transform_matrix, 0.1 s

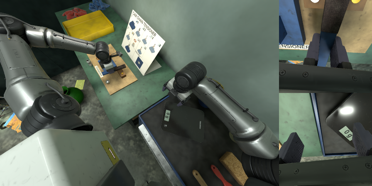R 442 79 200, 0 0 -100, 0 -100 0, 94. L 300 507 86, -1 2 -100, -23 -97 -2, 23. Base. Camera 197 46 638, 25 31 -92, 78 -63 0
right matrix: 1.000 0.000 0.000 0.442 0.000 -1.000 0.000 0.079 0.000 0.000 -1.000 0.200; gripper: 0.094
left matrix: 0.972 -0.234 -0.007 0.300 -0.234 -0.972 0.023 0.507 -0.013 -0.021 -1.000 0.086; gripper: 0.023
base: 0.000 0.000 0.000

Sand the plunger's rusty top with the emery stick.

right matrix: 1.000 0.000 0.000 0.442 0.000 -1.000 -0.001 0.079 0.000 0.001 -1.000 0.201
left matrix: 0.984 -0.177 0.003 0.298 -0.177 -0.984 0.004 0.529 0.002 -0.004 -1.000 0.083; gripper: 0.014
